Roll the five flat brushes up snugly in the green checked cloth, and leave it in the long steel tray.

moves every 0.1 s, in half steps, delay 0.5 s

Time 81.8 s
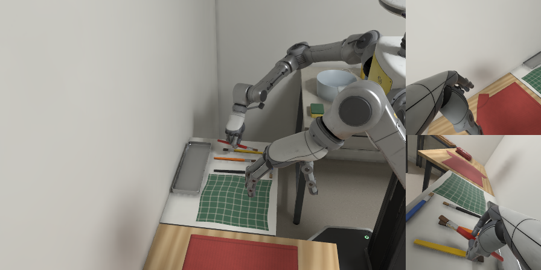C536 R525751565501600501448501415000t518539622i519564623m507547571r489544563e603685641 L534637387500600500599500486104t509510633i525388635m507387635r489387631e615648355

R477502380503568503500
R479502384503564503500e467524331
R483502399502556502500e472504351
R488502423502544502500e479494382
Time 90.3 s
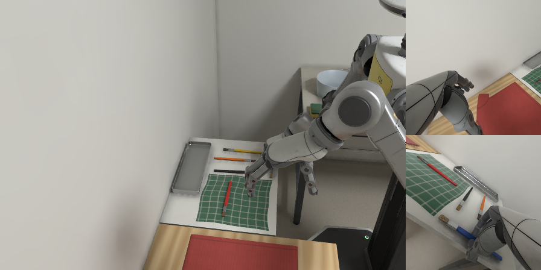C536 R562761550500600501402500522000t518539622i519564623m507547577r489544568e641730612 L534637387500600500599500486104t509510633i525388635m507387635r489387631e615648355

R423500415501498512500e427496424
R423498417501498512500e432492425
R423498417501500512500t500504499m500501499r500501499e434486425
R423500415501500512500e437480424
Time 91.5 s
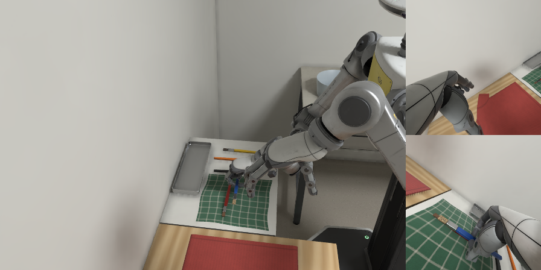C536 R519752505483598505404482520000t518539622i519563624m507548570r489546561e599726570 L534637387500600500599500486104t509510633i525388635m507387635r489387631e615648355

R502518502500500502500
R501536504
R501540504498500502500
R501534504498500502500
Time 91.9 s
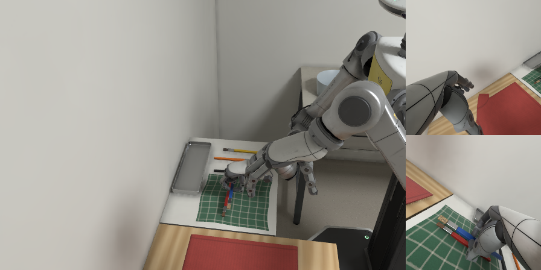C536 R515751501481598504404480520000t518539622i519563624m507548570r489546561e596724567 L534637387500600500599500486104t509510633i525388635m507387635r489387631e615648355

R503520503
hold
hold
hold
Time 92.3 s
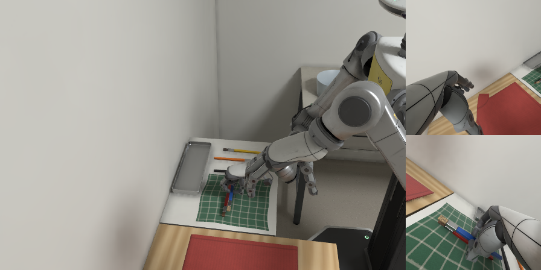C536 R515756501480598504404479520000t518539622i519563624m507548570r489546561e598725567 L534637387500600500599500486104t509510633i525388635m507387635r489387631e615648355

hold
hold
hold
hold
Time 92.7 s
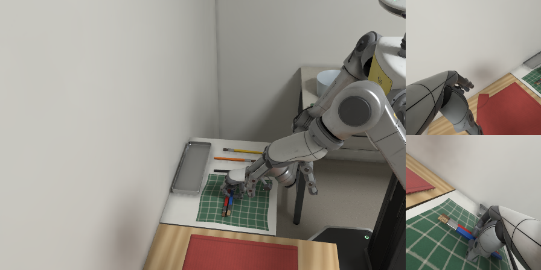C536 R515761501479598504404479520000t518539622i519563624m507548570r489546561e599726568 L534637387500600500599500486104t509510633i525388635m507387635r489387631e615648355

R500496500t500502500i500498499
Rt500501500i500499500
R502494502t500499500i500501500
hold
R502496502t500499500i500501500
R500492502t500499500i500501500
R500472502t499496500i499504500
R504452507500496500500m500500502r500499502e486490509
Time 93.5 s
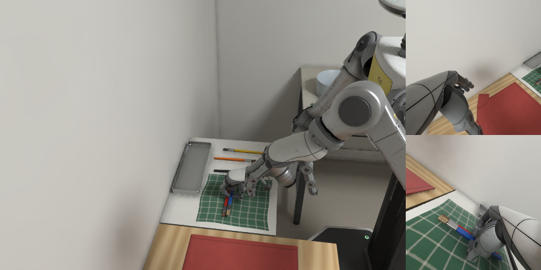C536 R514760501479598504404479520001t518538623i519564624m507548570r489546561e599726567 L534637387500600500599500486104t509510633i525388635m507387635r489387631e615648355

R509446531502480498500m500499506r500499505e485486551
R515450556505462495500m500500507r500499506e491484594
R520468586506442492500t500499500m500500506r500499506e499474640
R524488603506428490500m500499503r500499505e506456671
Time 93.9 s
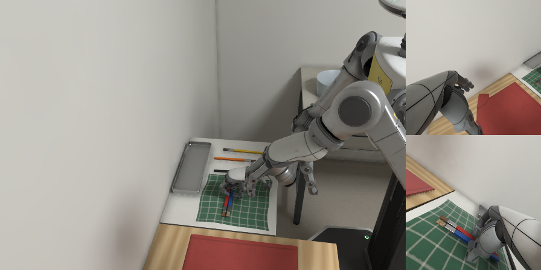C536 R514759501479598504404479520004t517537623i519565624m507548570r489546561e599726568 L534637387500600500599500486104t509510633i525388635m507387635r489387631e615648355

R526496611506422488500m500500502e509428681
R527498611506420488500m500500502e505400673
R527498609505420487500e497372657
R527496609505422487500e488348634
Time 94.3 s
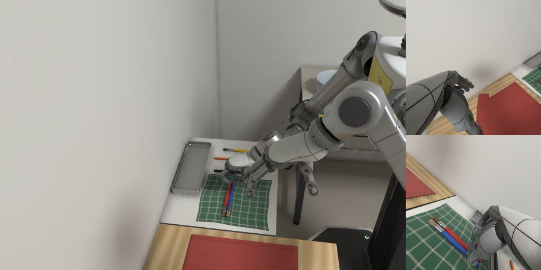C536 R517748509481598502402481499009t517533623i518569624m507547576r489544567e597724579 L534637387500600500599500486104t509510633i525388635m507387635r489387631e615648355

R527496607505426487500e481338605
R524496603503430487500
R517496593504438489500
R514494577502450491500
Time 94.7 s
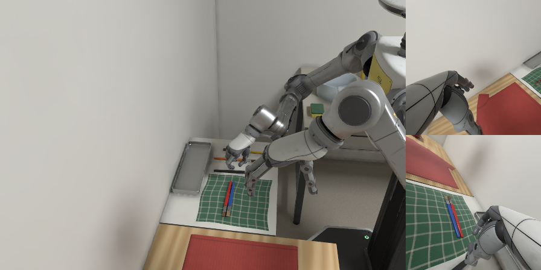C536 R522748533488599499418490443009t517533623i518569624m507547579r489543571e599709616 L534637387500600500599500486104t509510633i525388635m507387635r489387631e615648355

R511494547501468494500
hold
R501498506
hold
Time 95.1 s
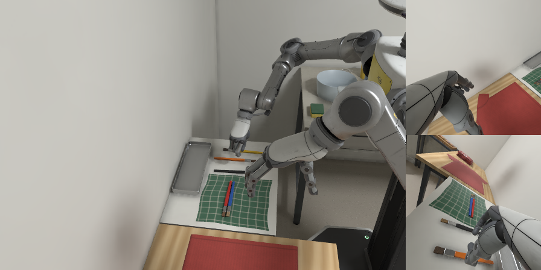C536 R528748555496600500460498408009t517533623i518569624m507547580r489543571e596677640 L534637387500600500599500486104t509510633i525388635m507387635r489387631e615648355

R503500503t500499500
R506514517500500498500t500497500i500503500
R509532537
R511546547500498498500
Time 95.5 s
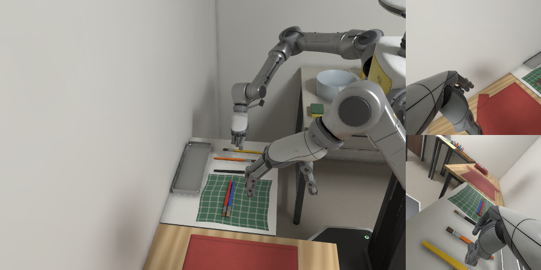C536 R530748563499600500479500402009t517533623i518569624m507547580r489543571e593664643 L534637387500600500599500486104t509510633i525388635m507387635r489387631e615648355

R511554549
R508550533
R505540513
R503522503
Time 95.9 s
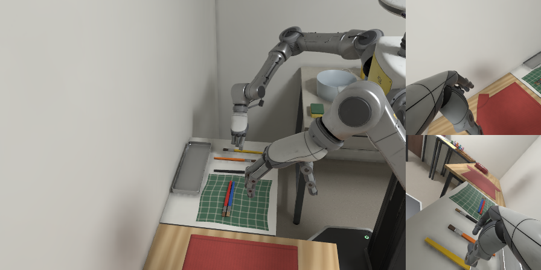C536 R530750565500600500478500402011t516531623i518571624m507547580r489543571e594665643 L534637387500600500599500486104t509510633i525388635m507387635r489387631e615648355

hold
hold
hold
Rt500502500i499499500
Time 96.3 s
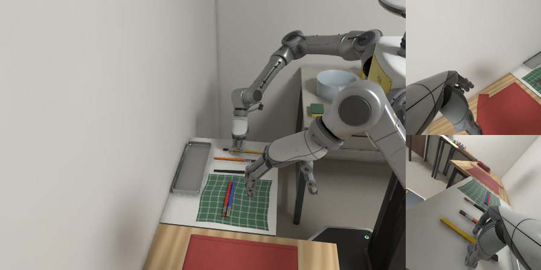C536 R532761574501600499479500402013t516530623i518572624m507547580r489543571e597670644 L534637387500600500599500486104t509510633i525388635m507387635r489387631e615648355

Rt501505500i500496500
Rt501506500
Rt501506500i501496501
Rt501505500i501496501
Rt501505500i500495501
Rt501506500i500495500
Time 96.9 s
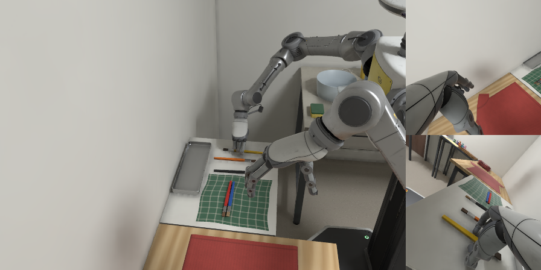C536 R532763574501600500479500402013t516530623i518572623m507547580r489543571e597672643 L534637387500600500599500486104t509510633i525388635m507387635r489387631e615648355

Rt500501499i500499499
Rt500504498i500496498m500500499r500500499
Rt500505498i501495498m500500496r500500497
Rt500505498
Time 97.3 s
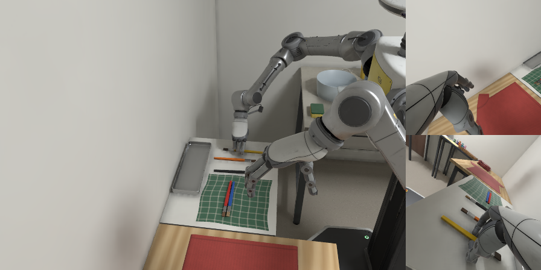C536 R532763574501600500479500402003t517537623i519567624m507547580r489543571e597671643 L534637387500600500599500486104t509510633i525388635m507387635r489387631e615648355

R502484502t500505498m500500496r500500497
R502464500t500505498m500500497r500500497
R498448482500510502500t500504499m500500497r500500497e495468507
R495442460498524502500t500504499m500500497r500500497
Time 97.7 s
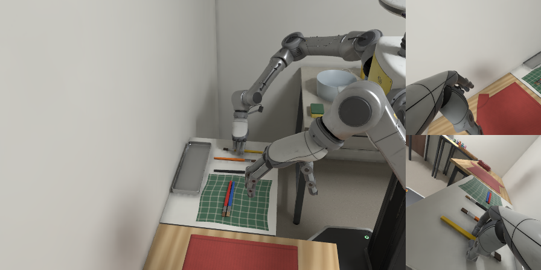C536 R532763574501600500479500402000t518539622i518565623m507547580r489543571e597672643 L534637387500600500599500486104t509510633i525388635m507387635r489387631e615648355

R492458436497540505500
R489484416495552507500t500505499m500501497r500501498e515576484
R490498402494558510500e526634461
R486502394494564512500
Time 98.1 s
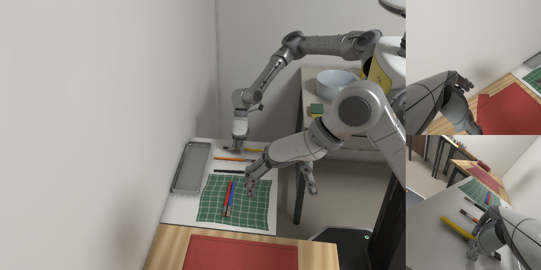C536 R532759574501600500479500402000t518540622i519565624m507547575r489544567e598669644 L534637387500600500599500486104t509510633i525388635m507387635r489387631e615648355

R483502391494568512500t500504498i501495498r500501499
R483502391495570513500
R483502391495570513500
R485502389494568512500e495610337
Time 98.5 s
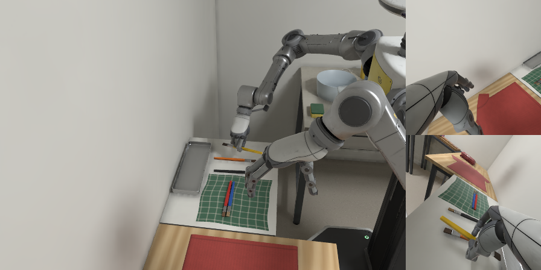C536 R529751560498600499453499412000t518540622i519565624m507547571r489544564e598672643 L534637387500600500599500486104t509510633i525388635m507387635r489387631e615648355

R485502389496568511500e489584326
R485502391498568511500e489560318
R487502400498562511500e490534330
R491502416498550509500e490514359
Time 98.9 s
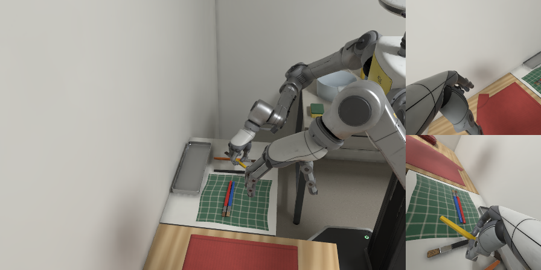C536 R525751537491600498417491445000t518540622i519565624m507548570r489545562e602705624 L534637387500600500599500486104t509510633i525388635m507387635r489387631e615648355

R496500446499534506500
R499500478
hold
R502500502
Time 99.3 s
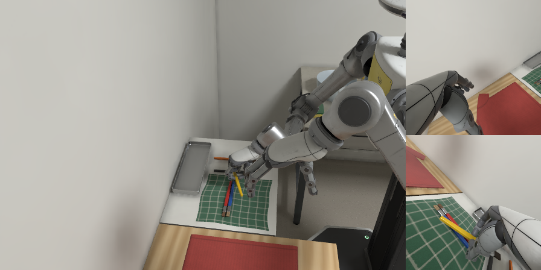C536 R520751513483599501402483494000t518540622i519564624m507548570r489545562e600724588 L534637387500600500599500486104t509510633i525388635m507387635r489387631e615648355

hold
hold
hold
R504500501
